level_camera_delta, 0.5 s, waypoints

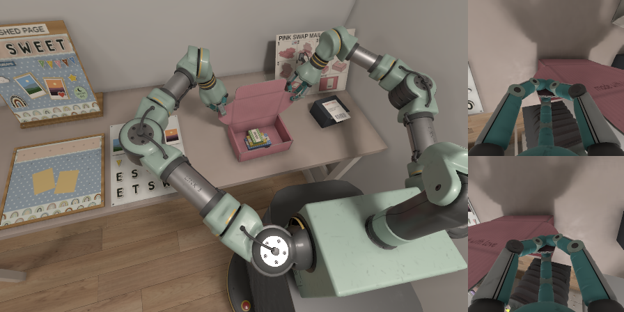R 275 651 693, -33 94 -7, 90 29 -31, 0, tips 0 -6 145, 5 3 145, -8 5 146. L -2 651 601, 31 94 14, 54 -29 79, 0, tips 0 6 146, 5 -3 146, -9 -5 146. Base. Camera 822, 6 85 52, 100 -7 0

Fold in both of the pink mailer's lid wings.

R500498469507580506535t500525482i470483471m533481471 L519498475508420500517t500482488i476514480m524515482 B500500500
